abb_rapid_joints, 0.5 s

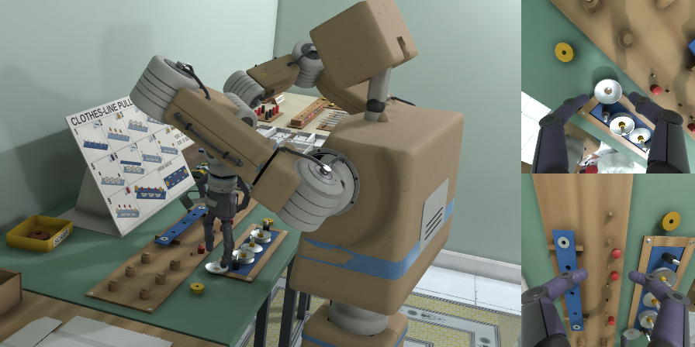R joints 121 0 -114 88 -66 28 -13, 404 -78 53, -1 0 -100, -98 -19 1, 57, tips 0 -37 136, 0 37 137. L joints 122 13 -106 127 -66 16 -11, 288 129 45, 0 0 -100, 83 -56 0, 59, tips 0 39 146, 0 -37 147. Torso joints 373. Base. Camera -325 1147 635, 44 -84 -32, -87 -49 9
T_ROB_R: MoveAbsJ [120.5,0.4,-114.5,87.9,-66.4,27.7,-13.3], vmax, fine, tool0;
T_ROB_R: g_MoveTo 56.7;
T_ROB_R: Set_thumb [0.0,-36.7,135.8];
T_ROB_R: Set_index [0.0,36.6,136.7];
T_ROB_L: MoveAbsJ [122.3,13.4,-106.5,127.5,-65.8,16.2,-10.6], vmax, fine, tool0;
T_ROB_L: g_MoveTo 59.4;
T_ROB_L: Set_thumb [0.0,39.0,146.2];
T_ROB_L: Set_index [0.0,-37.0,146.6];
Set_torso [372.8];
Set_base [0.0,0.0,0.0];

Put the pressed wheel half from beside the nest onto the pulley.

T_ROB_R: MoveAbsJ [119.9,-0.5,-122.0,73.6,-66.0,33.6,-26.8], vmax, fine, tool0;
T_ROB_R: g_MoveTo 56.2;
T_ROB_R: Set_thumb [0.0,-36.7,135.3];
T_ROB_R: Set_index [0.0,37.0,136.6];
T_ROB_L: MoveAbsJ [122.2,13.4,-106.4,127.6,-65.8,16.1,-10.2], vmax, fine, tool0;
T_ROB_L: Set_thumb [0.0,38.5,146.1];
T_ROB_L: Set_index [0.0,-37.7,146.7];
Set_base [0.0,0.1,0.0];
